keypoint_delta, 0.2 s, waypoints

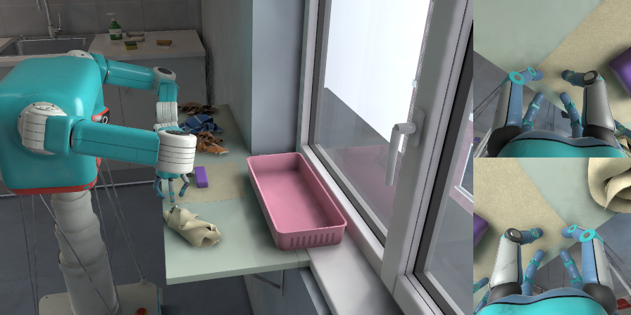R -214 754 1174, 0 100 -1, -98 0 -18, 42, tips 0 -28 123, 28 0 123, 0 28 123, -28 0 124. L -240 752 1347, -2 100 -1, 99 2 17, 42, tips 0 28 123, 28 0 123, 0 -28 123, -27 0 123. Base. Camera 768, 0 47 88, 100 1 0

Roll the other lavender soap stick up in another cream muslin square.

R500503500504501500495501499t500499500i501500500m500501500r500500500 L499503500506501500497501498t500500500i500500500m500500500r500500500 B500500500
